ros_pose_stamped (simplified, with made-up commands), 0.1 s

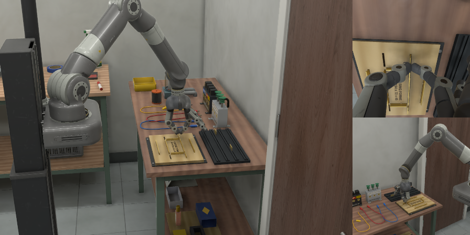R 528 309 41, 4 0 -100, 100 -5 4, 0, tips 0 -10 175, 30 115 164, 0 8 178, -30 115 165. Base. Camera 113 -1625 911, 19 91 -38, 98 -20 1
pose: {position: {x: 0.5279, y: 0.3088, z: 0.0410}, orientation: {x: 0.725, y: 0.689, z: 0.013, w: 0.014}}
gripper: {position: 0.0000}
thumb: {thumb_x: 0.0000, thumb_y: -0.0105, thumb_z: 0.1754}
index: {index_x: 0.0303, index_y: 0.1153, index_z: 0.1642}
middle: {middle_x: 0.0000, middle_y: 0.0082, middle_z: 0.1775}
ring: {ring_x: -0.0303, ring_y: 0.1149, ring_z: 0.1653}
base: {forward: 0.0000, left: 0.0000, turn_left: 0.000}

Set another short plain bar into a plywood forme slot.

pose: {position: {x: 0.5517, y: 0.3115, z: 0.0595}, orientation: {x: 0.723, y: 0.691, z: 0.013, w: 0.013}}
gripper: {position: 0.0054}
thumb: {thumb_x: 0.0000, thumb_y: -0.0156, thumb_z: 0.1753}
index: {index_x: 0.0303, index_y: 0.1220, index_z: 0.1595}
middle: {middle_x: 0.0000, middle_y: 0.0133, middle_z: 0.1775}
ring: {ring_x: -0.0303, ring_y: 0.1214, ring_z: 0.1597}
base: {forward: -0.0002, left: 0.0000, turn_left: 0.000}
